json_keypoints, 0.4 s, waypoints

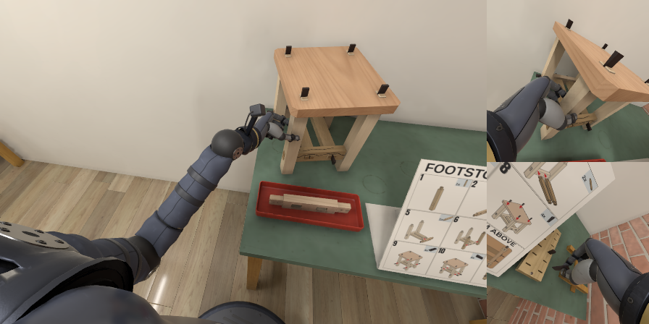R 541 -712 126, 13 -27 -96, 98 17 8, 0, tips 15 39 125, 16 55 126, 6 45 62, -10 43 56, -22 42 51. L 605 72 182, 39 -82 -42, -90 -43 0, 18, tips 15 -24 124, 15 -69 125, 7 -45 63, -10 -42 56, -22 -42 51. Base. Head 22 51. Camera 121 28 628, 58 23 -78, 37 -93 0
{"right": {"points": [525.5, -679.4, 240.2, 530.9, -713.3, 124.8, 550.5, -709.8, 126.4], "thumb": [15.4, 38.9, 124.7], "index": [16.4, 54.6, 125.9], "middle": [6.4, 45.4, 62.4], "ring": [-10.5, 42.6, 56.0], "little": [-22.0, 41.9, 51.1]}, "left": {"points": [558.2, 169.9, 232.8, 588.4, 63.7, 182.1, 622.3, 80.0, 182.2], "thumb": [14.8, -24.4, 124.4], "index": [14.9, -68.9, 125.4], "middle": [6.8, -45.0, 62.7], "ring": [-10.0, -42.4, 56.0], "little": [-21.9, -42.1, 51.2]}, "base": [0.0, 0.0, 0.000], "head": [0.382, 0.896]}

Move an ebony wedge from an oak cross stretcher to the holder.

{"right": {"points": [525.6, -674.4, 190.5, 531.9, -718.2, 78.5, 551.6, -714.5, 80.0], "thumb": [17.7, 50.8, 120.7], "index": [18.2, 42.8, 121.8], "middle": [6.4, 44.5, 63.0], "ring": [-10.7, 42.8, 55.6], "little": [-21.4, 41.2, 51.3]}, "left": {"points": [557.9, 170.3, 232.9, 595.0, 67.4, 182.3, 615.2, 77.1, 182.3], "thumb": [17.3, -53.2, 114.5], "index": [19.0, -39.2, 114.6], "middle": [6.8, -44.3, 63.5], "ring": [-10.5, -41.9, 56.5], "little": [-21.5, -42.1, 51.2]}}
